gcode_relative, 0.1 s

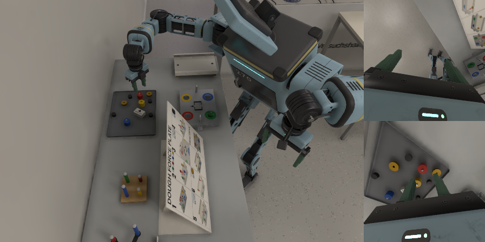R 496 -388 86, -1 1 -100, -99 -15 1, 46. L 435 348 288, 0 0 -100, 0 -100 0, 110. Base. Camera 974 493 1006, -41 -48 -77, -75 66 -1

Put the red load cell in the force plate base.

T1 G91 G1 X0.9 Y-1.5 Z-6.2 A0.2 B0.0 C0.3 S45.7
